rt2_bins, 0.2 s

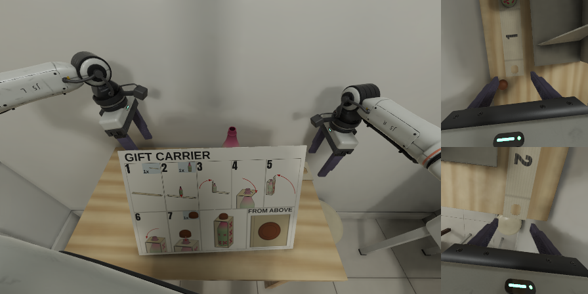R 609 -206 57, 0 0 -100, 97 25 0, 90. L 462 355 131, 4 -13 -99, -95 -31 0, 90. Base. Head 15 49. Camera 145 20 578, 64 17 -75, 26 -97 0

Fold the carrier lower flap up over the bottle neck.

0 128 128 128 128 128 128 76 125 142 100 141 132 122 76 128 128 128 128 128
